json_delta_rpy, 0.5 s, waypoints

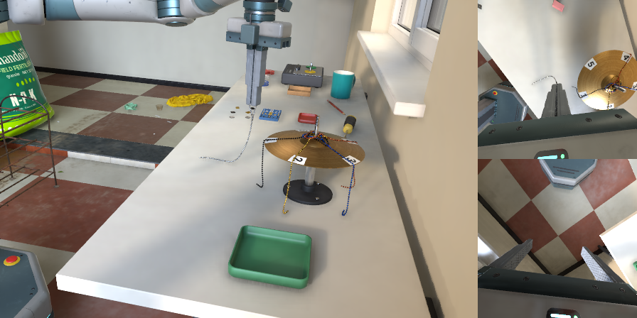R 691 -4 958, 0 0 -100, 0 100 0, 128. L 502 690 906, 1 0 -100, 91 41 1, 1. Camera 1218 159 1153, -75 53 -40, 55 83 6

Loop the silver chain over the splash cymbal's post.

{"right": {"position": {"x": 0.3, "y": 0.2, "z": 0.0}, "rotation": {"roll": 0.1, "pitch": 0.0, "yaw": 0.0}}, "left": {"position": {"x": 3.2, "y": 9.3, "z": 56.2}, "rotation": {"roll": 0.4, "pitch": 0.4, "yaw": -11.8}, "grip": 0.00}}
